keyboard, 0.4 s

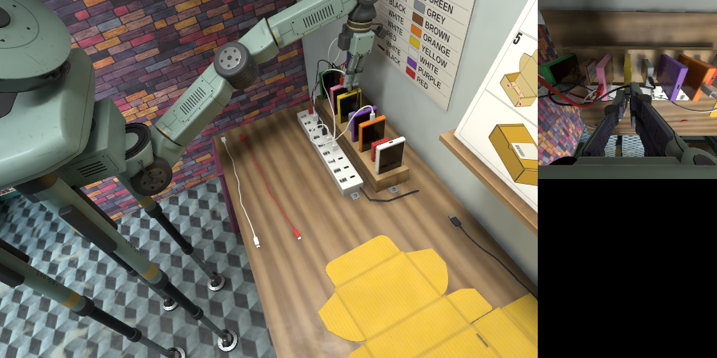R 116 595 845, -18 98 -6, 30 0 -95, 7. Base. Camera 798, -16 75 64, 98 20 0

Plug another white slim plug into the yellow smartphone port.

> f9 x2
